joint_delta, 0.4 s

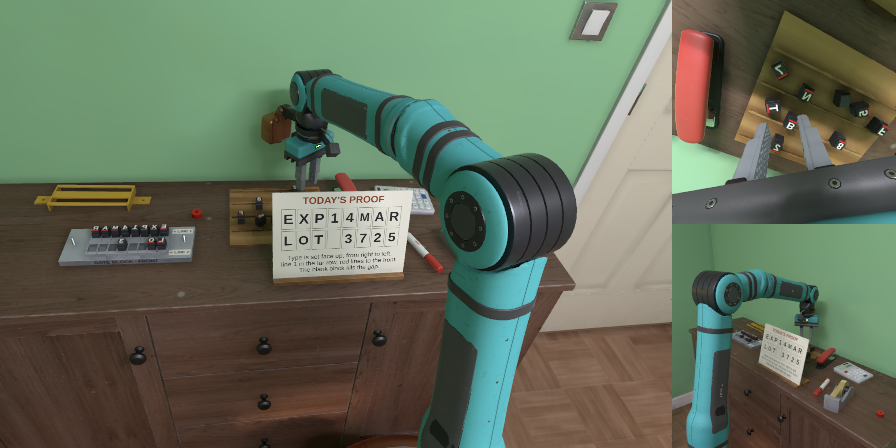R joints -23 6 99 1 74 -23, 663 257 97, 0 1 -100, -72 70 1, 31. Camera -249 284 745, 76 -9 -64, -4 -99 9

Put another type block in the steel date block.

R510510530489462435500
